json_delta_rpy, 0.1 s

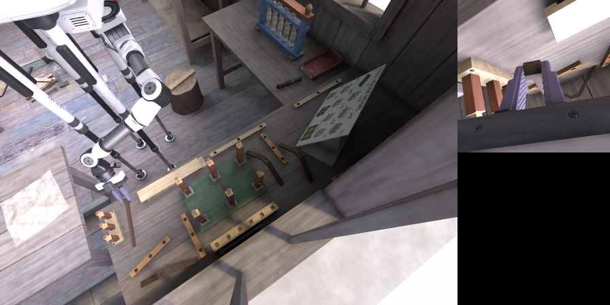R 128 -624 68, 23 -62 -75, 97 16 16, 21. Base. Camera 586 -932 956, 3 43 -90, 98 -19 -6

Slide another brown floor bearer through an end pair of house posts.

{"arm": {"position": {"x": -2.8, "y": -0.3, "z": 23.7}, "grip": 0.00}}
